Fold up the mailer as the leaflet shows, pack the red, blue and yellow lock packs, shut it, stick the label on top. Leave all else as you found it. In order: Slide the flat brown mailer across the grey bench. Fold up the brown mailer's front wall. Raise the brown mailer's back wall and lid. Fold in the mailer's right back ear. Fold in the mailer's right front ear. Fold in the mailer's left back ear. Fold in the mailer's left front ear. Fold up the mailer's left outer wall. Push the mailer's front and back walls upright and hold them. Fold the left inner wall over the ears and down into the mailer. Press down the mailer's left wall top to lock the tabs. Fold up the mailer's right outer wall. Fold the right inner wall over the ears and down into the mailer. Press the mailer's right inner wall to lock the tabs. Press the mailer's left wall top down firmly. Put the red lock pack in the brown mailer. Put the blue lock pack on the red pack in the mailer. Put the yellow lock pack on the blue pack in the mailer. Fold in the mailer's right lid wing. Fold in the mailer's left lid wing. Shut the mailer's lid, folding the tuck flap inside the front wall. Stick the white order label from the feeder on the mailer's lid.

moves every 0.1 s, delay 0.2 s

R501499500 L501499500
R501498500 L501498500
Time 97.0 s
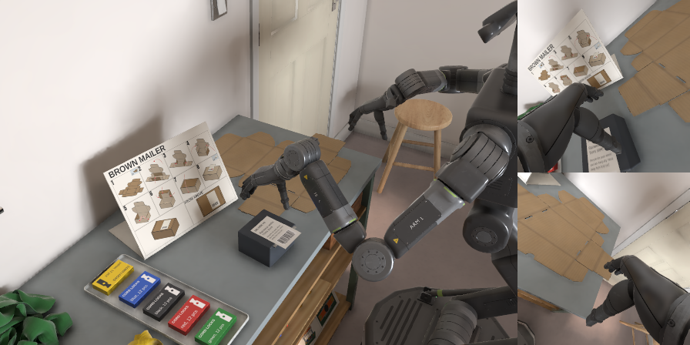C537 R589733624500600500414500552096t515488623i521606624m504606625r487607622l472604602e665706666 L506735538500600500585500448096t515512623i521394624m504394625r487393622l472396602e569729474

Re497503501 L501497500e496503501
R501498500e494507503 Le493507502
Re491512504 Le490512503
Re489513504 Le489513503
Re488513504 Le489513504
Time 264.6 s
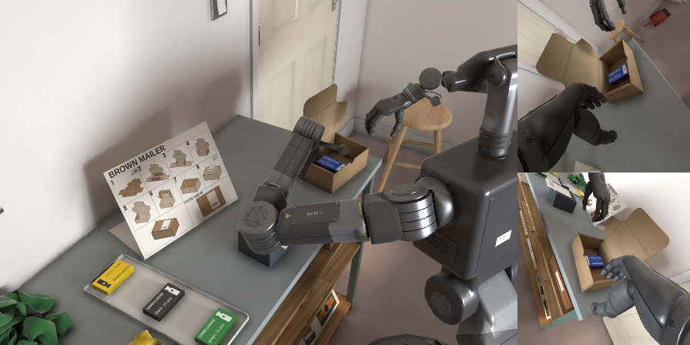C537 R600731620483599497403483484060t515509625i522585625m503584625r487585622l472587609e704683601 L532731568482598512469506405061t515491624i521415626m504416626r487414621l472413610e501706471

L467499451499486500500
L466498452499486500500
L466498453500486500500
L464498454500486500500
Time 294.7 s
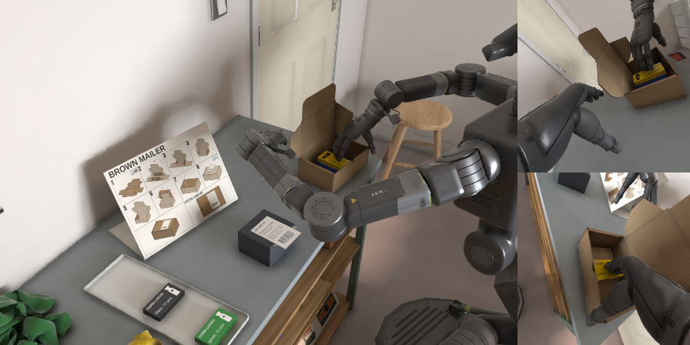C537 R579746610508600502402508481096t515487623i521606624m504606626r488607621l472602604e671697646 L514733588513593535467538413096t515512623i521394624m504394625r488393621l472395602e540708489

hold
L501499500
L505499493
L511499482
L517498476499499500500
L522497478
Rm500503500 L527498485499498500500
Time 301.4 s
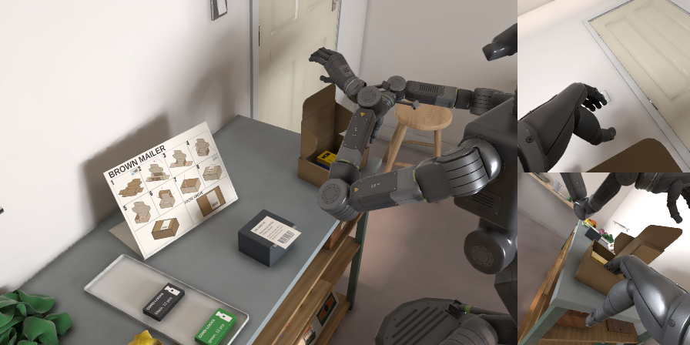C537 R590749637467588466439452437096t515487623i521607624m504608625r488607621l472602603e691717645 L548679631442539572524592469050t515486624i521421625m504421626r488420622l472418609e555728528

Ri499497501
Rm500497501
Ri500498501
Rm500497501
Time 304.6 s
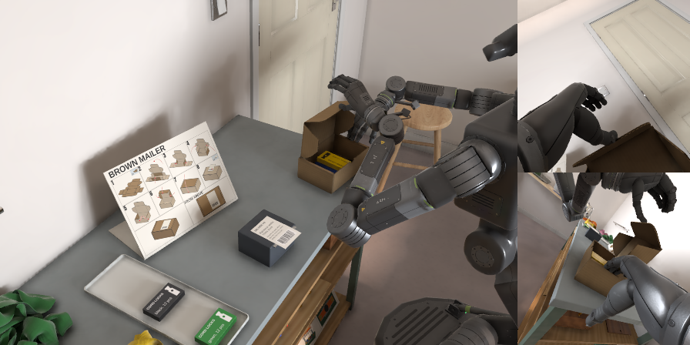C537 R590749637466587465440452436096t515487623i522606624m504607625r488607621l472603603e690718645 L562696617442539571525592469062t515498624i521421625m504421626r488420622l472418609e562742516

Ri499491502 L500512500489500491500t499501500e500496508
Ri499491502m500498501 L498512502487500489500t499499500e498494514
Ri499489503 L498512503485499487500t499498500e497492518
Ri499487503 L498512503484500487500t499498500
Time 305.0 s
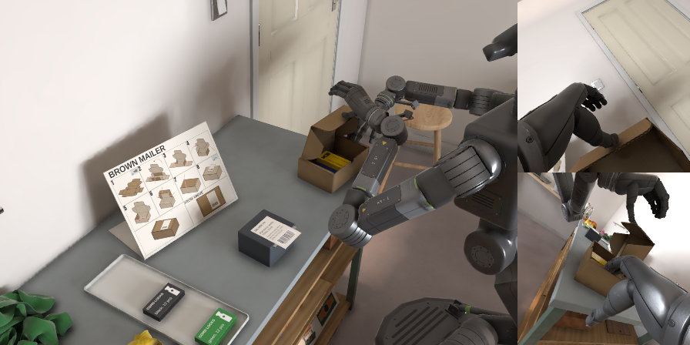C537 R590749637466587465440451436096t515487623i521603624m504605625r488607621l472603603e690717645 L563702616448556564536583457058t515493624i521421625m504421626r488420622l472418609e562741519

Rm500499501 L498511503483500487500t499499500
Ri499489502 L498511502483500487500t499500500
L498511502484500487500t499501500
Ri500489503m500500501 L499511502484500487500
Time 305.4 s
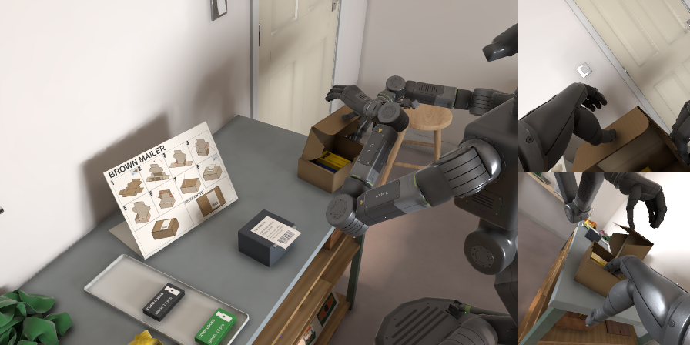C537 R590749637466587465440451436096t515487623i521602625m504604626r488607622l472603603e690717645 L563707617460577550549564441051t515486624i521421625m504421626r488420622l472418609e561737527

Rm500501501 L499511502484500487500
L498510502484500488500t499503500
Rm500501500 L499508501488500491500
L499504500494500495500
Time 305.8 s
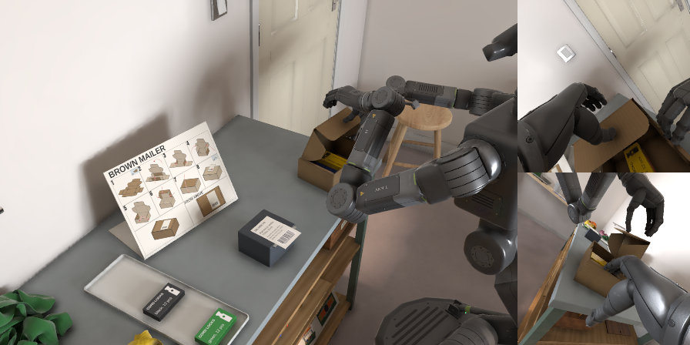C537 R590749637466587465440451437096t515487623i521602625m504606626r488607621l472603603e690717645 L563711617474591532558541429051t515486624i521421625m504421626r488420622l472418609e562733535

Ri499490502 L499501499t499502500
hold
Rm500500499
L500502498500500500500t499501500
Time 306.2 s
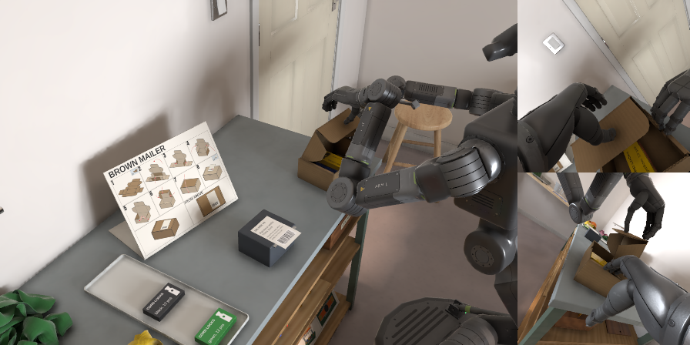C537 R590749637466587465440451437096t515487623i521602625m504606626r488607621l472603603e690717645 L564712617477593529559537428051t515487624i521421625m504421626r488420622l472418609e562732537

L503507496498500499500
L505512494497500498500
Ri500489502 L507516493496500497500t499501501
L507517493496500496500
L507518493496500496500
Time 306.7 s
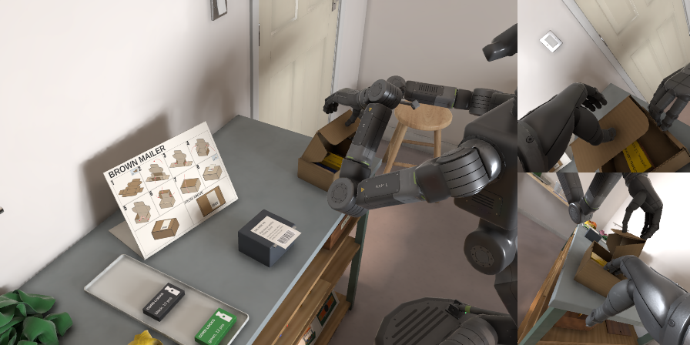C537 R590749637466587465440451437096t515487623i521603625m504606625r488607621l472603603e690717645 L565716615480595525560532427051t514487624i521421625m504421626r488420622l472418609e563733536

L506518494496500496500
L506519494496500497500t501499500e502507493
Rm499501500 L506519495496500497500t501495500m500502500r500505500l500505500e502507492
L505520495t501491499i500504500m500503499
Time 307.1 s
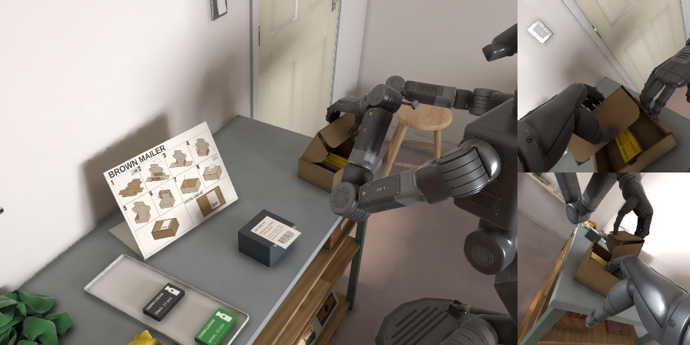C537 R590749637466587465440451437096t515487623i521603625m504606625r488607621l472603603e690717645 L568721613484597520561525425054t514488625i521418625m504420626r488420622l472418609e565736535

L504520496
Ri499489503m500501501 L503521496501500501500
L503519497502500502500i500504499
L502513498
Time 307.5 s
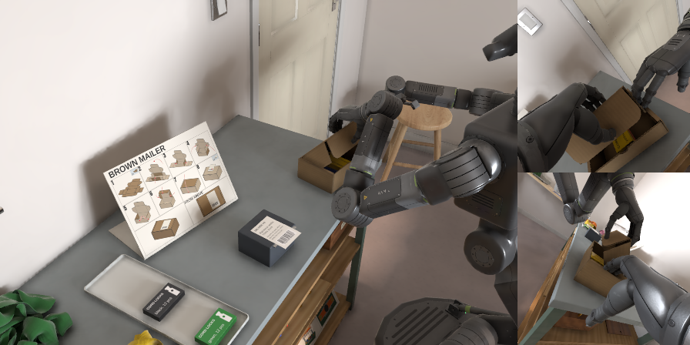C537 R590749637466587465440451436096t515487623i521602625m503606625r488607621l472603603e690717645 L570729611486598517562522424051t515486625i521419625m504422625r488425622l472423609e566740531

L500507499t499493499i500502500
Ri500489502
Rm501500499 Lt499495500i500500501m500501501
Lt499497500m500500501
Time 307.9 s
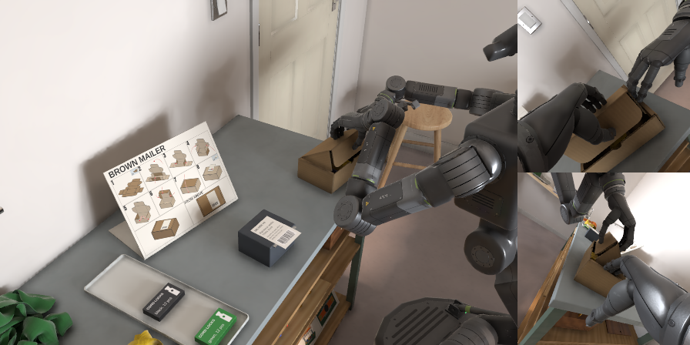C537 R590749637466587465440451437096t515487623i521602625m503607626r488607621l472603603e690717645 L571732611485597519561524425050t515486624i521421625m504422625r488425622l472423609e567742528

L500505499502500502500t498498500i500499500
L502509497506500504500t499498500
L505511494508500506500t499498500
L507511492507500506500
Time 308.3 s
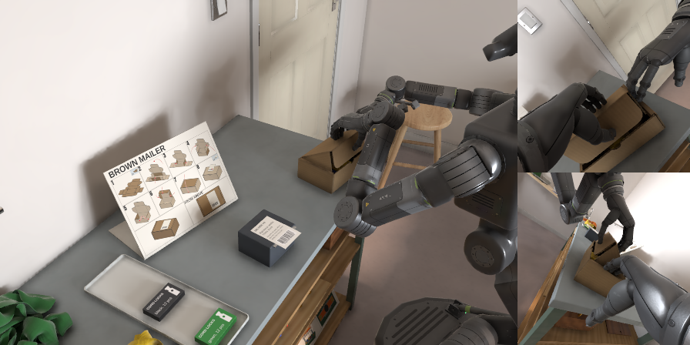C537 R590749637466587465440451437096t515487623i521602625m504607625r488607621l472603603e690717645 L571734610481596523560530426053t515488625i521420625m504421625r488425622l472423609e567743526

L508509492502500502500t499493499i500502500m500503499
L509508492496500497500t499492499i500505500m501505499r500502500
L508508493492500493500t501494499m500505499r500502499
L506509495491500492500t501503500i500501500m500502500r500495500l500495500
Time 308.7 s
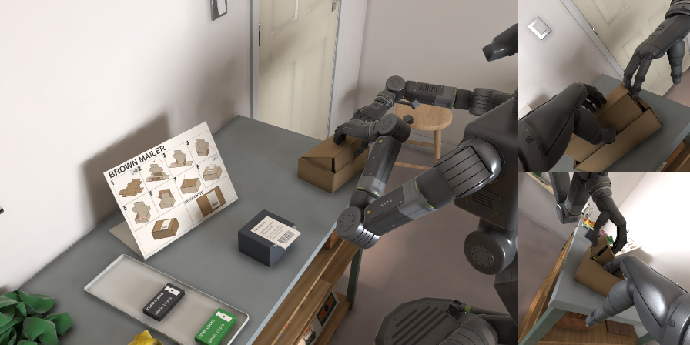C537 R590749637466587465440451437096t515487623i521602625m504606625r488607621l472603603e690717645 L574737608479595525560532426048t514482624i521419625m504419625r488425622l472423609e569746521

L504511496492500493500
Rm499501500 L503511498494500494500
L501506498496500497500
L500502499m500503499
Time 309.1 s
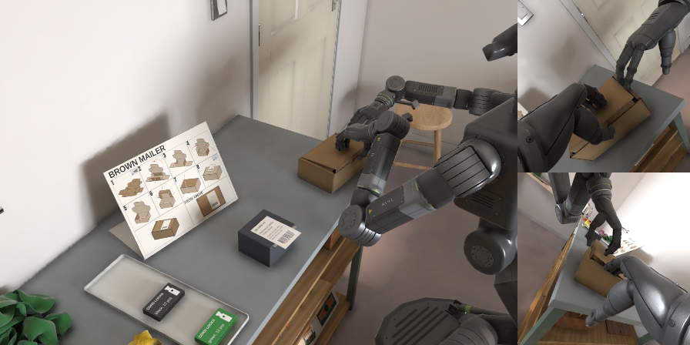C537 R590749637466587465440451437096t515487623i521602625m504606625r488607621l472603603e690717645 L576742606488598515562519424050t515485624i521421625m504419626r488421622l472418609e570747523

Rm500500501
Lm500503500
R500499499500500500500 L500499499
Rm500499500
hold
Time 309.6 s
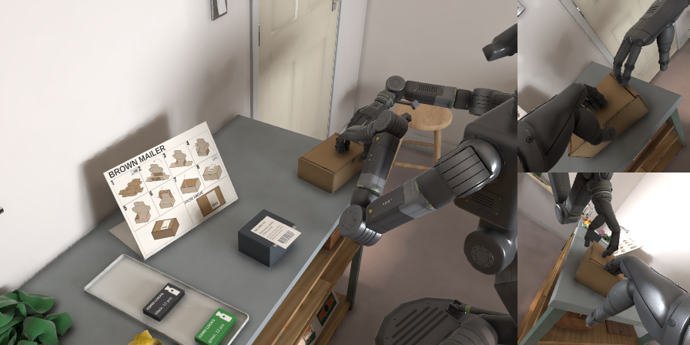C537 R590749637466587465440451437096t515487623i521602625m504607626r488607621l472603603e690717645 L576742606489599513562517424049t515485624i521421625m504421625r488420622l472418609e571746524

Lm501501500
Lm501500500
R502503500502500498500i500493501
R502507501503501497500 L501502500499500499500
R503510501503501497500i500493502 L501503501
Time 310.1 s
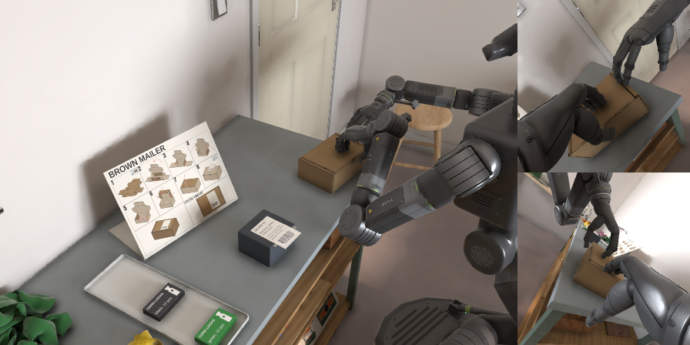C537 R590748637466587464441450437096t515487623i521598626m504606626r488607621l472603603e690717645 L576742606489599513562517424049t515485624i521421625m505422625r488420622l472418609e571747524

R502509500503501497500i500493502
Lm499499500
hold
hold
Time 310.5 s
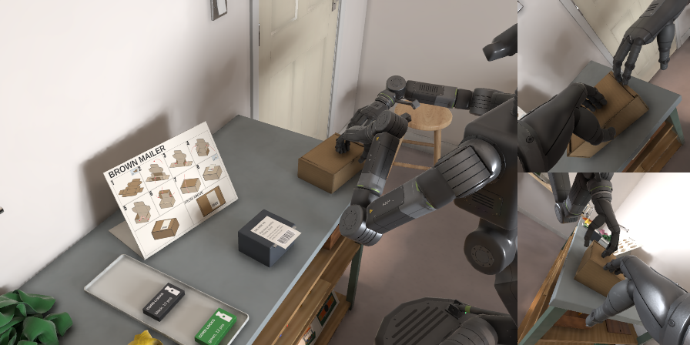C537 R590749637467588466439452436096t515487623i521602625m504608625r488607621l472603603e690717645 L577743606490599512562516423049t515485624i521421625m504422625r488420622l472418609e571747524

R500488498m501498500 L495480495501500500500t500498500i500502500m500501500r500502500l500502500
R501470498m501497500 L489462489502500500500t500495500i500505500m500504500r500505500l500505500
R501456501504503496500m500498500e506474511 L478460478504499501500r500505500l500505500
R504455503505506494500i500508498m499500500e509470512 L468473467505499502500t500496500i500505500m500504500r500505500l500505500
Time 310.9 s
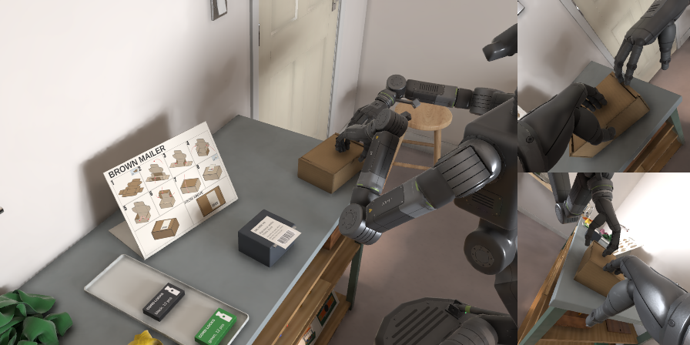C537 R590745637468588466439453436096t515487623i521593627m504606625r488607621l472603603e691715646 L575737605490599513562517424046t515483624i521423625m504423625r488422622l472421609e569745526

R506469506507509492500i500512497m500501500e512473510 L461485459506498503500t500497500i500505500m500504500r500505500l500505500
R507486507507511491500i500511497m500501500e512480507 L459489459506499504500t500497500i500504500m500504500
R507496510508512490500i500506498 L458491459506498504500t500497500
R508498511508512490500 L458490460507498503500i500502500m500500501
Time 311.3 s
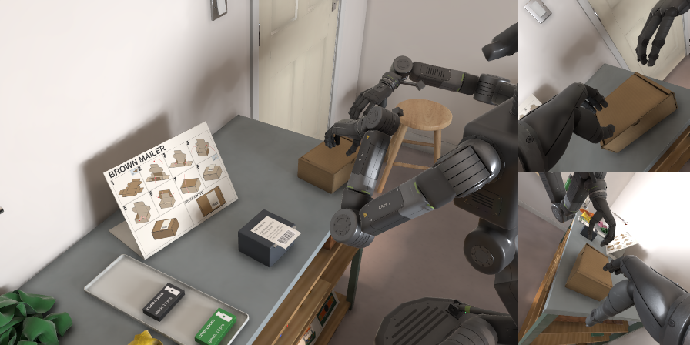C537 R592733640473594477428465440096t515487623i521603625m504606625r488607621l472603603e695705650 L561729591486597521563525426035t515479624i521429625m504428625r488429622l472427609e562743511

R508498510508512490500 L459490459507498503500t500490498i500506499m500502500
R507499509507512491500 L461490458507499503500t499500500i500501500m500500501
R505499506505508494500 L463490456507499504500t500493499i500503499m500503499
L466490453507499504500t500504501i500497500m500501500
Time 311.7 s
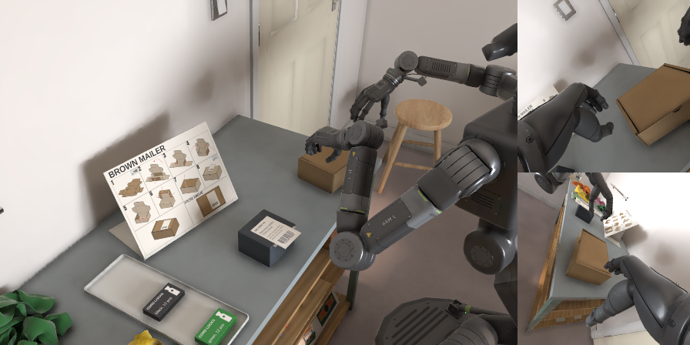C537 R595733645484598490416481450096t515487623i521606624m504606625r488607621l472603603e698699652 L544725576482594529563534430026t515473623i521433625m504430625r488429622l472427609e561741488

L473490450507498504500m500500499
L479490446507498504500i500497501m500499500e535504450
L487489444507498504500
L494490443507498504500
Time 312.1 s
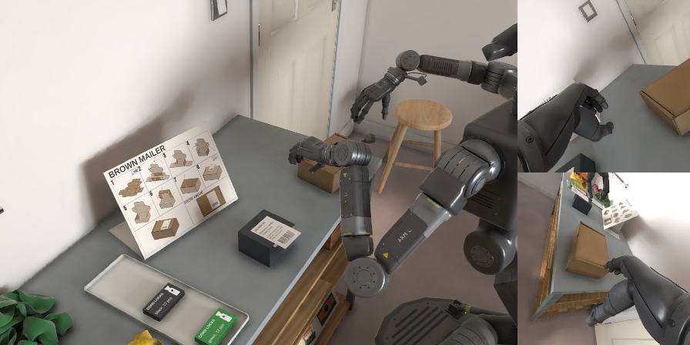C537 R596733645486599492414484452096t515487623i521606624m504606625r488607621l472603603e698698652 L532721555476589539562545435031t515476624i521430625m504430625r488429622l472427609e569740465

L501490442507498503500
L505491441507498503500
L507491441507498503500
L508491442506498503500
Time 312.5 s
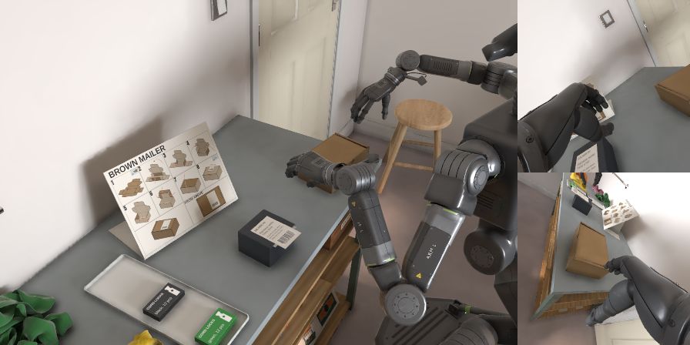C537 R596733645485599492414484452096t515487623i521606624m504606625r488607621l472603603e698698652 L532717535472584546561553441031t515476624i521430626m504430625r488429622l472427609e590745453

L508492443506498503500e548510497
L508495442507498503500e546510503
L508502443508499503500e545512509
L508511446508499503500e544513515
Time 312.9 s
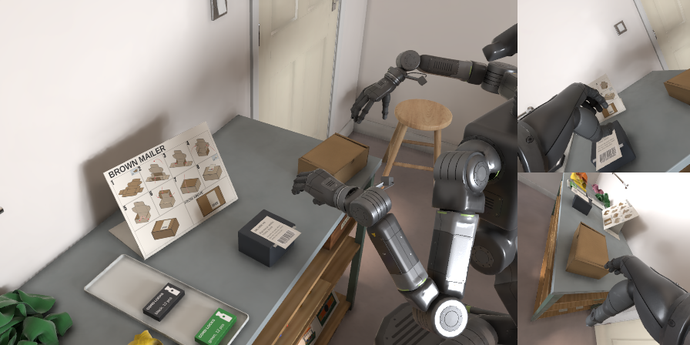C537 R596733645485599493414484452096t515487623i521606624m504606625r488607621l472603603e698698652 L534714513466578552560561448031t515476624i521430626m504430625r488429622l472427609e609749451

L506528460509499504500
L503544477509499505500
L497553495510499508500
L491553505511500511500
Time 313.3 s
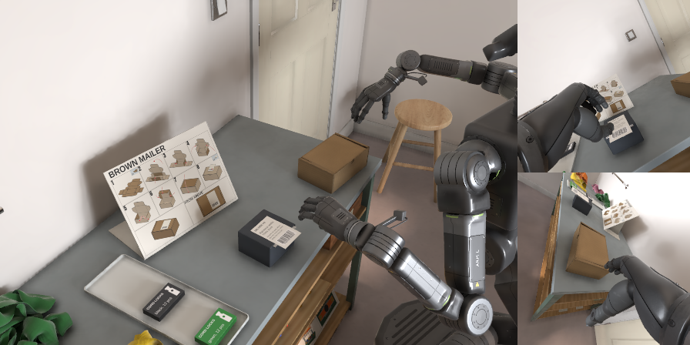C537 R596733645485599493414484452096t515487623i521606624m504606625r488607621l472603603e698698652 L536723497461570560557570456031t515476624i521430626m504430625r488429622l472427609e626755460

L487549511512500514500
L487542512511500514500e506511538
L492526508507500510500e504504518
L497511503
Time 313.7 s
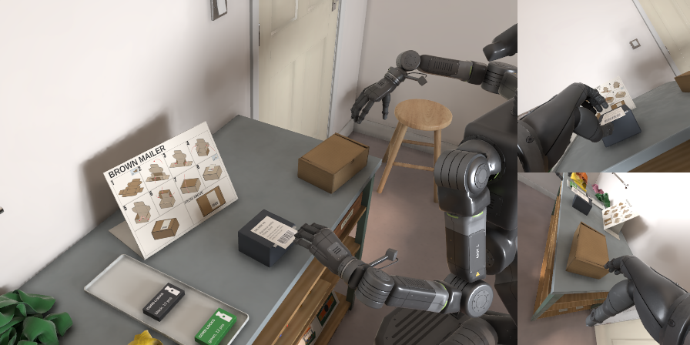C537 R596733645485599493414484452096t515487623i521606624m504606625r488607621l472603603e698698652 L531743501449550571542586470031t515476624i521430626m504430625r488429622l472427609e632762480

hold
hold
hold
hold
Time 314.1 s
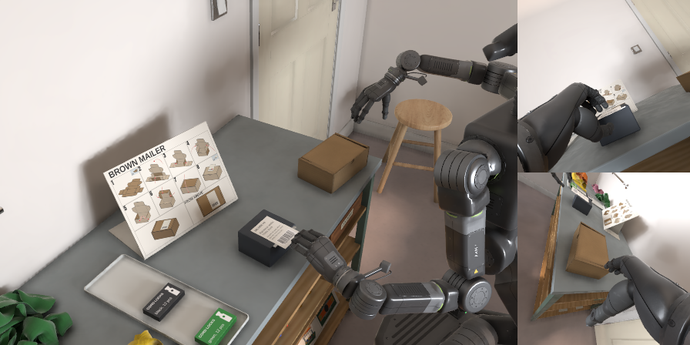C537 R596733645485599493414484452096t515487623i521606624m504606625r488607621l472603603e698698652 L531744501448548571540587470031t515476624i521430625m504430625r488429622l472427609e633762482

hold
hold
L500500501
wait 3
L495499504e499499494
L489500508e496498488
L485501511e492499490
L484501512
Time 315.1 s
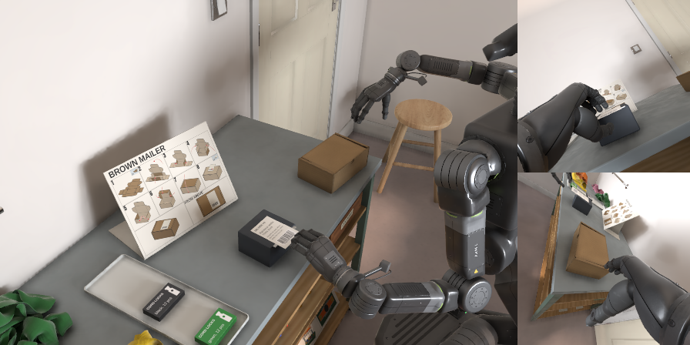C537 R596733645485599493414484452096t515487623i521606624m504606625r488607621l472603603e698698652 L530744502448548571540587470031t515476624i521430626m504430625r488429622l472427609e632762479

L484500512
L485500511
L491500507
hold
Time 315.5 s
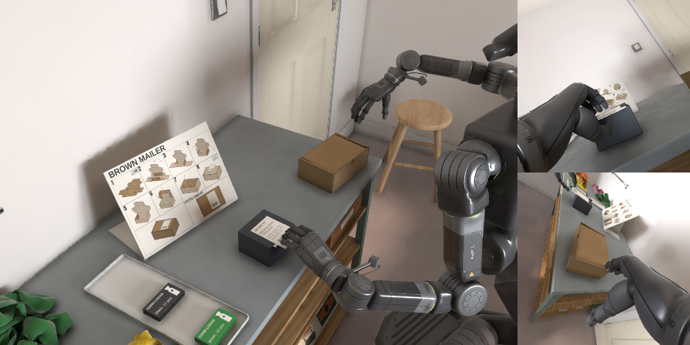C537 R596733645485599493414484452096t515487623i521606624m504606625r488607621l472603603e698698652 L523745507449548571540587470031t515476624i521430626m504430625r488429622l472427609e627762479

L500499500
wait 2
Lt500496500i500505500m500504500r500506500l500505500
hold
Lt500496500i500506500m500504500r500506500l500505500
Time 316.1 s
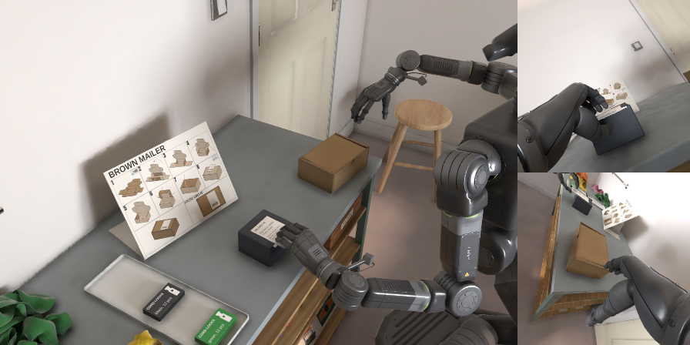C537 R596733645485599493414484452096t515487623i521606624m504606625r488607621l472603603e698698652 L522744508448548571540587470030t515476624i521431626m504431625r488431622l472429609e626763479

Lt500496500i500506500m500504500r500506500l500505500
Li500506500m500504500r500506500l500505500
Lt500497500i500506499m500504500r500506500l500505500
Lt500497500i500506499m500504500r500506500l500505500
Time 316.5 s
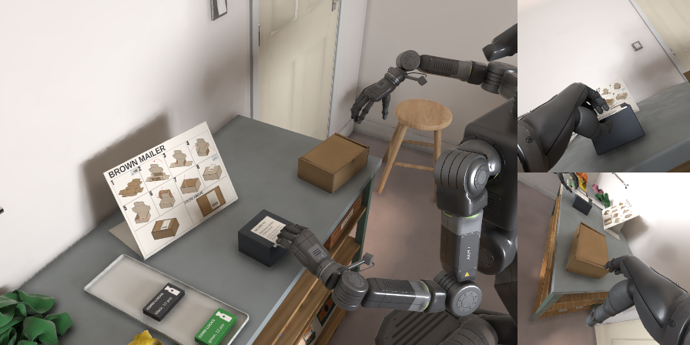C537 R596733645485599493414484452096t515487623i521606624m504606625r488607621l472603603e698698652 L522744508448548571540587470019t515471624i521438626m504436625r488438622l472435609e626763479

Lt500496500i500505500m500504500r500506500l500505500
Lt500496500m500504500r500506499l501506500
Lt500496500i500504500m500504500r500501499l501506500
Lt500496500i500505500m500504500l500505500
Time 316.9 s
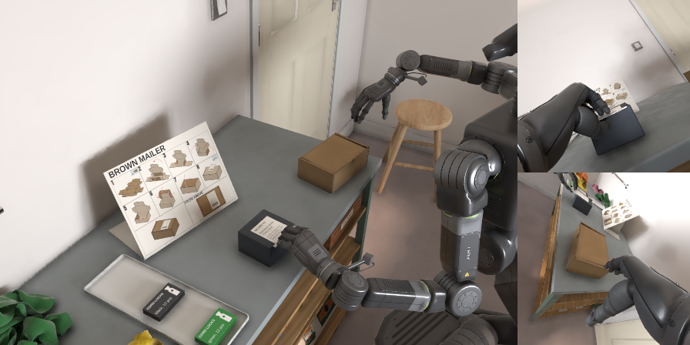C537 R596733645485599493414484452096t515487623i521606624m504606625r488607621l472603603e698698652 L522744508448548571540587470008t515466624i521445625m504441625r487444623l472442609e626763479

Lt500496500m500505500l500503500
Lt500496500i500500499m500500501
Lt500494500
Lt500495499i500504499m500502499l500504500
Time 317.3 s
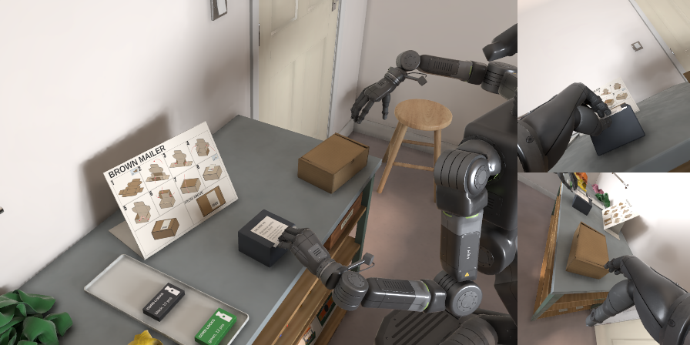C537 R596733645485599493414484452096t515487623i521606624m504606625r488607621l472603603e698698652 L522744508448548571540587470003t515464625i521448626m504444626r488444622l472447609e626763479

Lt500492497i499508499m500504498r500501499
Lt501489495i499510497m500506497r500502499
hold
L500498500i499506498
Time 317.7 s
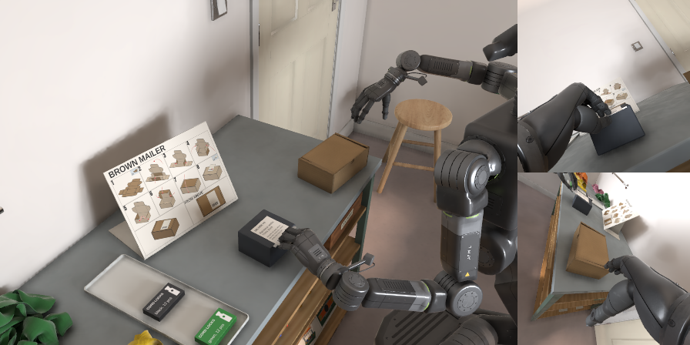C537 R596733645485599493414484452096t515487623i521606624m504606625r488607621l472603603e698698652 L522744508448548571540587471001t515463625i521450626m504445626r488445621l472451609e626763479

L502493499499500500500
L503488498m501503499
L504485497
L506482495t501492498m500501500
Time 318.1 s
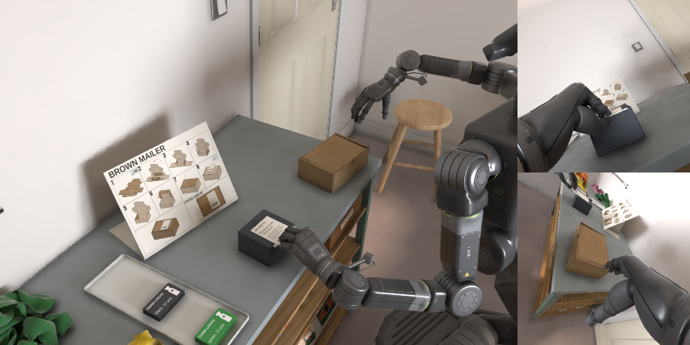C537 R596733645486599493414484452096t515487623i521606624m504606625r488607621l472603603e698698652 L522743508448548571540587470000t515461624i521450626m504447624r488446621l472451609e626762478

L506479496t501495499i500505498
L506476496
L505473496m500501499
L506467496i500503499
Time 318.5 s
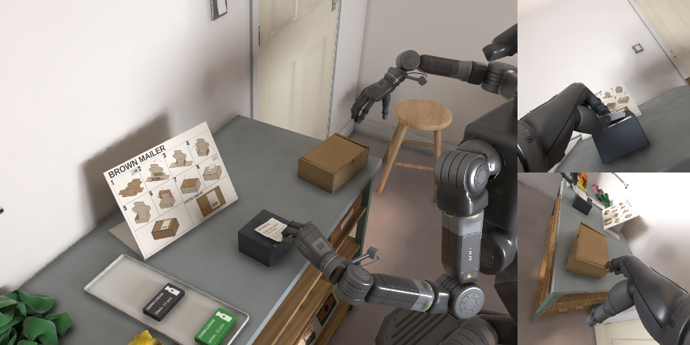C537 R596733645485599493414484452096t515487623i521606624m504606625r488607621l472603603e698698652 L524735506448549571540586470000t515461624i521451625m504447625r488446621l472451609e627761475

L506460496
L505463497
L503478499
hold
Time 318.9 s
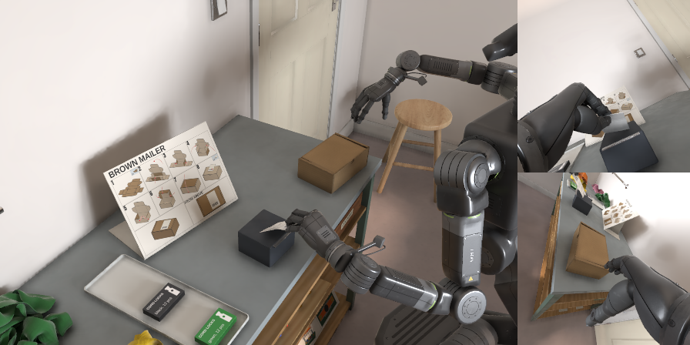C537 R596733645485599493414484452096t515487623i521606624m504606625r488607621l472603603e698698652 L526723505448549570540586470000t515462624i521451625m504446625r488446621l472451609e624759468

hold
hold
R486498489502502497500 L497500521
R473496478503505494500 L494500543500501500500
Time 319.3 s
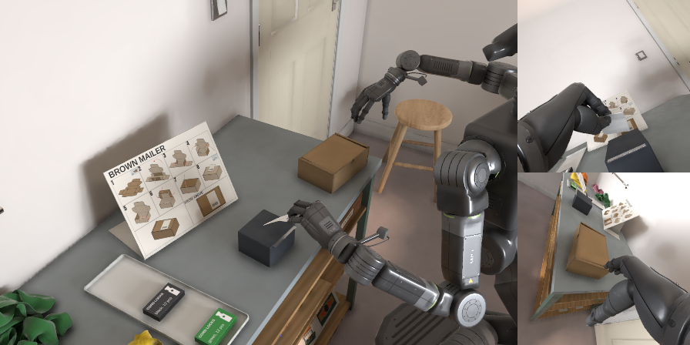C537 R596733645485599493414484452096t515487623i521606624m504606625r488607621l472603603e698698652 L527719504448548571540587470000t515462624i521451625m504446625r488446621l472451609e623759467

R463495471503506493500e460482497 L492499557500502500500t502492498
R463495472503507492500 L491499557t502491497e484501501
R463495472504507493500 L492498558500501500500t502490496i499504498e482496489
R466494472504506493500 L494499559500501500500i499505498m500502499e478498497
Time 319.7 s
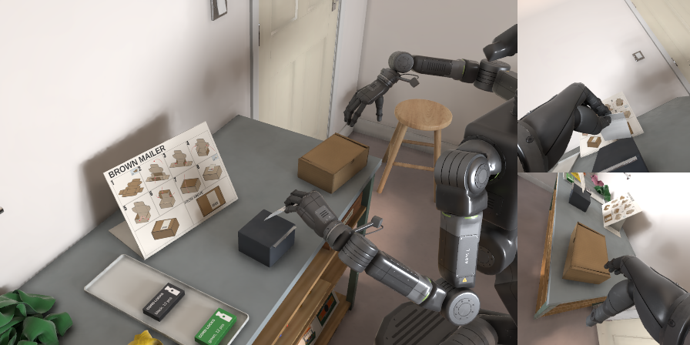C537 R584732636494600497409493458096t515487623i521606624m504606625r488607621l472603603e685692651 L524719523450548572540587469000t515461624i521451625m504446625r488446621l472451609e619760471

R478496481503504496500 L495499558500502501500e476506519
L496499558e478511537
L500498559500502500500e480509536
L505498559500502500500e484506532
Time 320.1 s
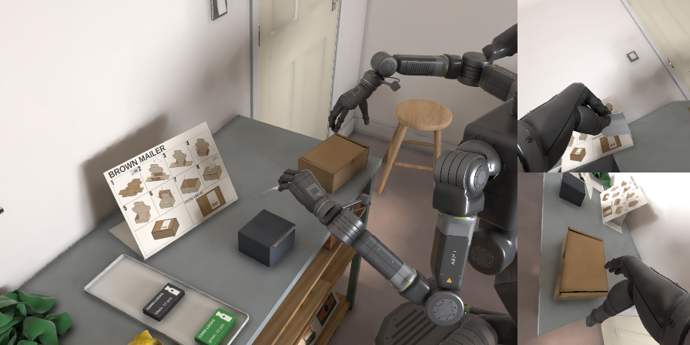C537 R575730629501600501407501464096t515487623i521606624m504606625r488607621l472603603e673688648 L521720545451548573539587468000t515461624i521451625m504446625r488446621l472451609e610762475

L513498555500502500500e489504524
L521499552e495503521
L530498549500502500500e501503518
L535499545e507503517
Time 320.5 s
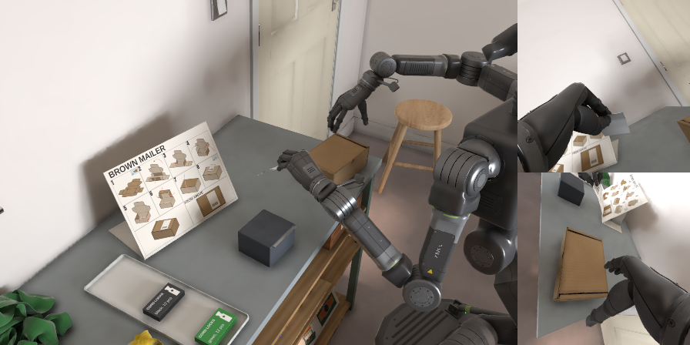C537 R575731629501600501407501464096t515487623i521606624m504606625r488607621l472603603e673688648 L525720568453549574538586467000t515461624i521452625m504446625r488446621l472451609e605764486

L540499542500502500500e511503516
L544499540500502501500e514504516
L545498538e515503517
L544498537501502500500e515502517
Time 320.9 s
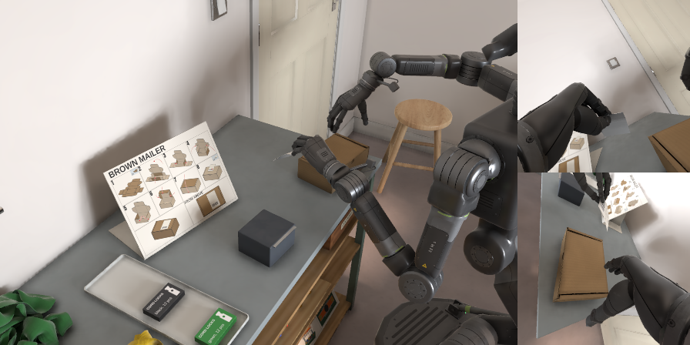C537 R575730629500600501407501464096t515487623i521606624m504606625r488607621l472603603e673688648 L537720583454549574538586467000t515461624i521452625m504446625r488446621l472451609e609765493

L544499537e514501518
L544501536500502500500e514501518
L540507533e515501513
L534514527500502500500e515500506
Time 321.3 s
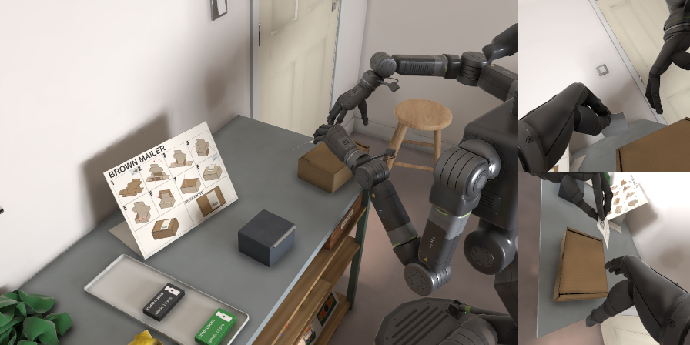C537 R575731629500600501407501464096t515487623i521606624m504606625r488607621l472603603e673688648 L556720599456548576537587466000t515461624i521452625m504446625r488446621l472451609e616766500

L521518515e510499495
L511519504e508500489
L505516497e508499487
L505516494e512499487
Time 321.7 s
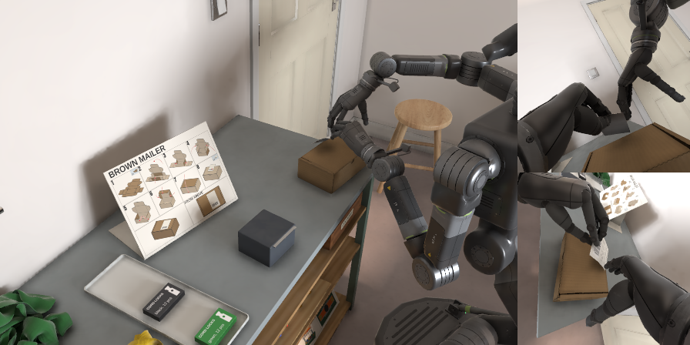C537 R575730629500600501407501464096t515487623i521606624m504606625r488607621l472603603e673688648 L566726607457548576536587466000t515461624i521452625m504446625r488446621l472451609e621766500

L506515493e514499488
R499501497500500499500 L507516493
R491513489502500494500 L507516494
R484526482504500490500 L506515495e508498487
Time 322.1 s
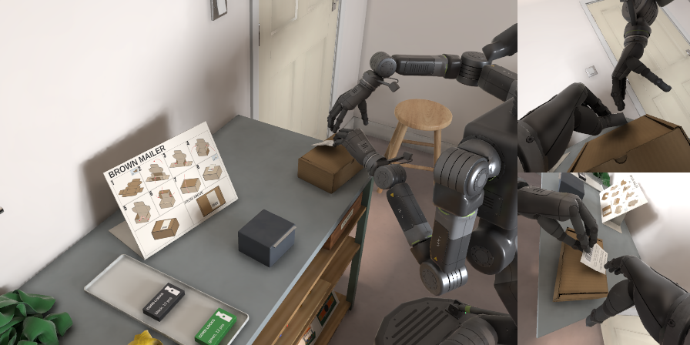C537 R575731629500600501407501464096t515487623i521606624m504606625r488607621l472603603e673688648 L568732605457548576536587466000t515461624i521452625m504446625r488446621l472451609e626765496

R485529483 L504515495
R493521491502500496500 L503515496
R503510494 L503510498
R511506493 Lt503489497
